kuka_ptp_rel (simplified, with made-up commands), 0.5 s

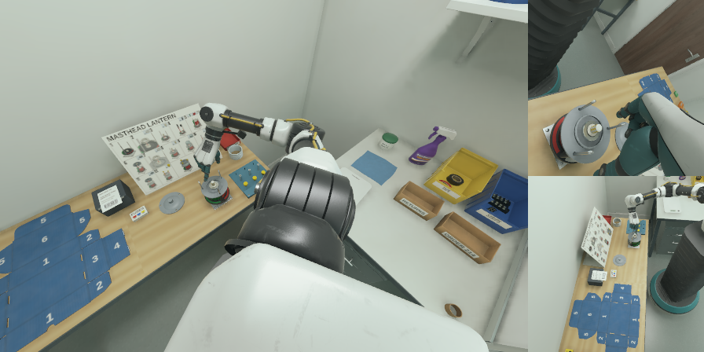R joints 3 61 98 98 -84 -86, 379 -409 984, 16 1 -99, 0 100 1, 57, tips 15 -3 125, 15 96 127, 6 43 74, -10 40 65, -21 39 59. Torso joints 460. Base. Head -69 54. Camera 17 -74 1553, 22 -55 -81, -93 -37 0

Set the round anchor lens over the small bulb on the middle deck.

PTP_REL {A1 -15.46, A2 11.02, A3 -1.08, A4 -0.75, A5 32.93, A6 29.59}
GRIP(62.5)
